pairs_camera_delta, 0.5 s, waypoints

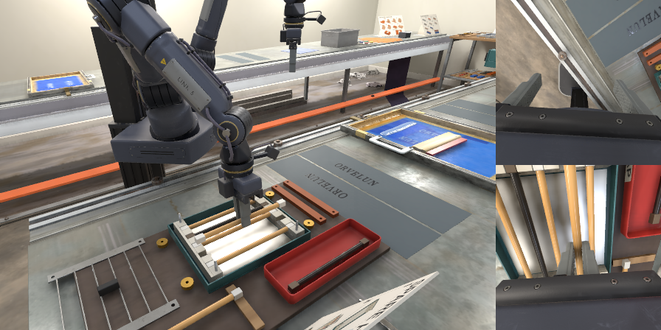R -10 125 709, 8 91 40, 54 30 -79, 11. L 156 -350 1076, 3 88 48, -13 48 -87, 110. Base. Camera 544, -3 -88 -48

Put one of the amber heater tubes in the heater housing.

R: position x=+4 y=+21 z=+19 rotation rx=+0.2 ry=+0.0 rz=-0.1 grip=-10 | L: position x=+0 y=+0 z=-1 rotation rx=-0.1 ry=+0.0 rz=+0.0 | base forward=+0 left=+0 turn_left=+0.0
